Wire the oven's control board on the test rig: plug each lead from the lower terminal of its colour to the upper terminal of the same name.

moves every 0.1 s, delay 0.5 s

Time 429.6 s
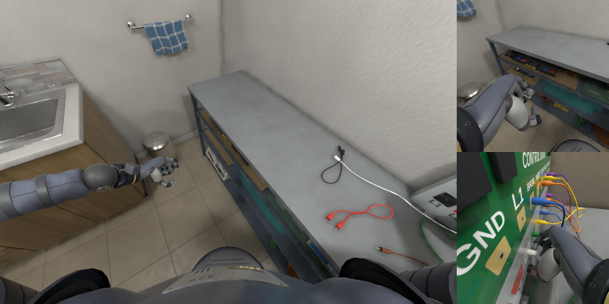C552 R699629271553580529547500412005t515533606i519560610m506545563r490544555l477542550e637550216 L453626318557582492485500401013t517473607i517433607m507456574r490460566l478461560e364558250 E498552

R482487496500498500500t501498500m500500504r501498503l501498503e496500482
R471484499500494500500m500500503r500498503l501499503e493499476
R461485504500489500500
R455488510500485500500r500500502
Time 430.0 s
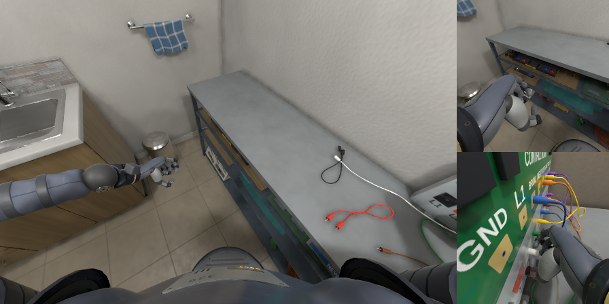C552 R698629271553580529547500412011t516529606i518567608m506543568r490541559l478541553e637550216 L453626318557582491485500401013t517473607i517433607m507456574r490460566l478461560e364558250 E498552

R454491517500483500500r500501501l500500501
R456494523499482501500r500501501
R458497527499482501500r500501501
R460500531500482501500r500501501
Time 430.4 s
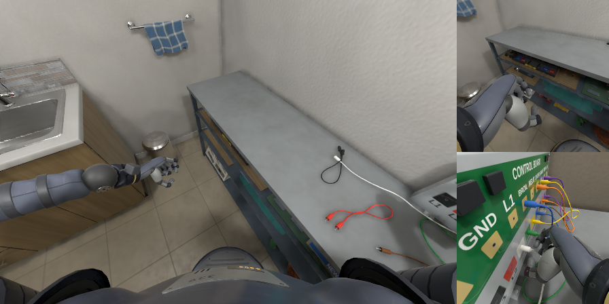C552 R689624271551580532552501415013t517527606i517567608m506543574r490539563l479538558e635551210 L452626318557582492485500401013t517473607i517433607m507456574r490460566l478461560e364558250 E498552

R462501534500482501500
R465502537499482500500e507506522
R469503540499482500500
R473505543499483501500
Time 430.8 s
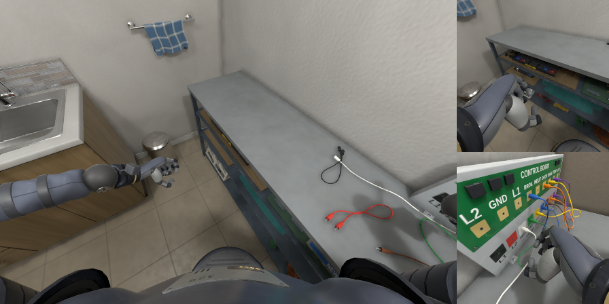C552 R669620279541581543572500431013t517527606i517567608m506543574r490540565l479539559e633548205 L453626318557582491485500401013t517473607i517433607m507456574r490460566l478461560e364558250 E498552

R475506545500483501500
R478507546500483500500
R482508547499485500500
R485508549499490500500
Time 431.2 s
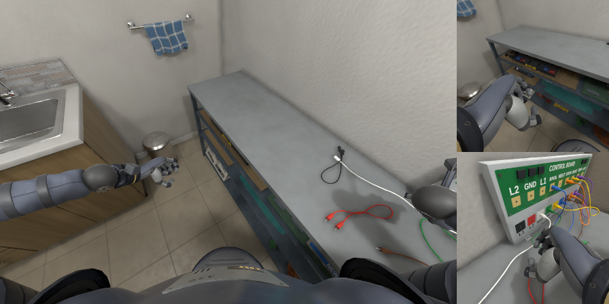C552 R653621294528581551588500452013t517527606i517567608m506543574r490540566l479539559e636548212 L453626318557582492485500401013t517473607i517433607m507456574r490460566l478461560e364558250 E498552

R487509550500495500500
R490511550
R493513550
R497513547
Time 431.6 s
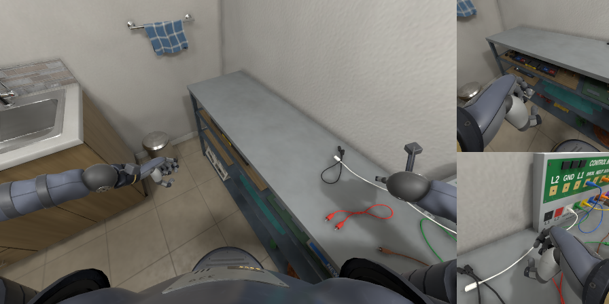C552 R642624314514582556597500475013t517527606i517567608m506543574r490540566l479539559e639550226 L453626318557582492485500401013t517473607i517433607m507456574r490460566l478461560e364558250 E498552

R499513543e488505543
R501513536
R502512529
R502512519
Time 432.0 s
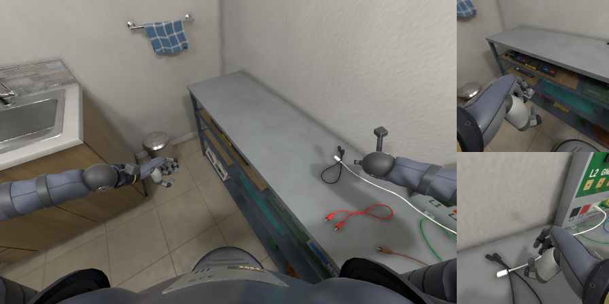C552 R637628336510582556598500482013t517527606i517567608m506543574r490540566l479539559e639554246 L452626318557582492485500401013t517473607i517433607m507456574r490460566l478461560e364558250 E498552

R502509512
R501505505
hold
hold
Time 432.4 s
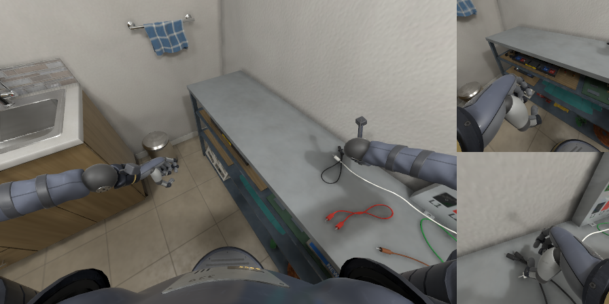C552 R637633352510582556598500482013t517527606i517567608m506543574r490540566l479539559e634557265 L452626318557582492485500401013t517473607i517433607m507456574r490460566l478461560e364558250 E498552

hold
hold
R502506509500496500500
R504512517500493500500
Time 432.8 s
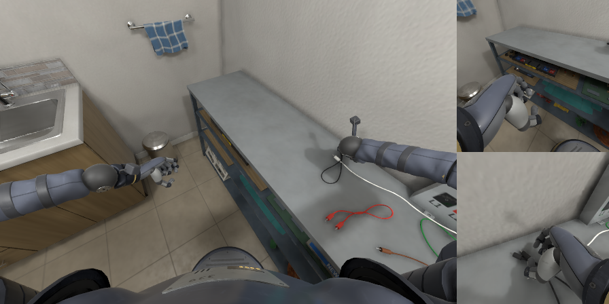C552 R637637358510582556598500482013t517527606i517567608m506543574r490540566l479539559e631559271 L453626318557582492485500401013t517473607i517433607m507456574r490460566l478461560e364558250 E498552

R504515521500493500500
R503515521500495500500
R502514517
R501513512
R500511507e493504509
R500509504e495502506
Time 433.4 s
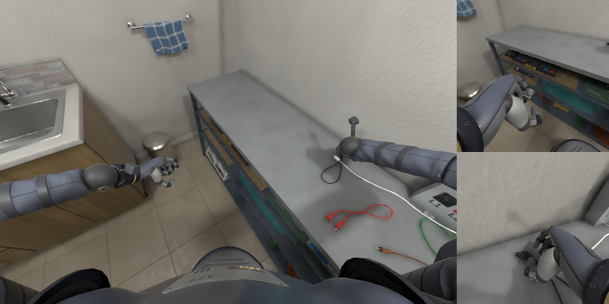C552 R638639360508582557599500486013t517527606i517567608m506543574r490540566l479539559e630560273 L453626318557582492485500401013t517473607i517433607m507456574r490460566l478461560e364558250 E498552

Re497501504
Rr500500502
Rt500505500i500496501
R500505501
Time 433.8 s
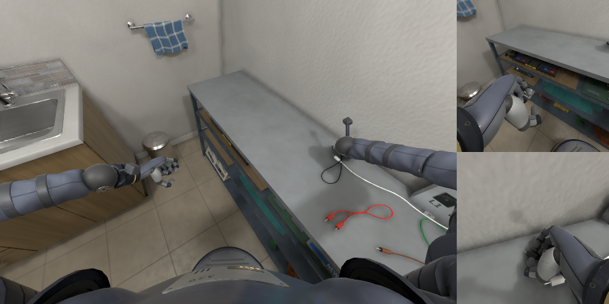C552 R639646369505582557600500491013t517527606i517567608m506543574r490540566l479539559e626564278 L453626318557582492485500401013t517473607i517433607m507456574r490460566l478461560e364558250 E498552

Ri500496501
Rt500501500i500497501
Rt500497500i500497501
Ri500497501
